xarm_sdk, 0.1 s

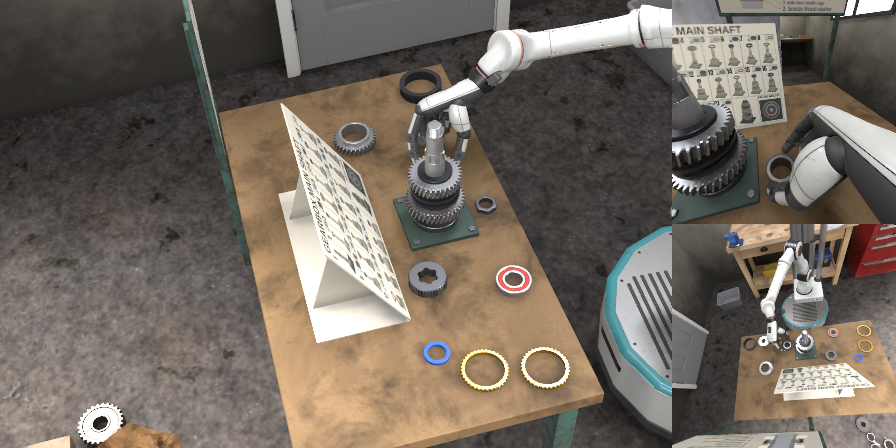R 749 -167 48, 24 52 -82, 91 -42 0, 39, tips 21 24 176, 20 104 178, 9 64 89, -15 61 80, -31 60 72. Camera 1065 1255 1510, -4 -66 -75, -98 15 -9
arm.set_servo_cartesian([748.6, -166.9, 47.8, 179.9, -35.0, 65.0])
arm.set_gripper_position(242)
arm.move_thumb(20.8, 24.2, 176.4)
arm.move_index(20.1, 104.3, 177.9)
arm.move_middle(9.3, 64.2, 88.9)
arm.move_ring(-14.7, 61.1, 79.5)
arm.move_little(-31.3, 59.6, 72.2)

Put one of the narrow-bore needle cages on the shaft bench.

arm.set_servo_cartesian([744.6, -154.6, 88.8, 180.0, -35.0, 60.5])
arm.set_gripper_position(261)
arm.move_thumb(20.8, 23.2, 176.4)
arm.move_index(20.2, 106.8, 177.9)
arm.move_middle(9.3, 63.2, 92.9)
arm.move_ring(-14.7, 60.1, 81.5)
arm.move_little(-31.3, 58.6, 74.2)
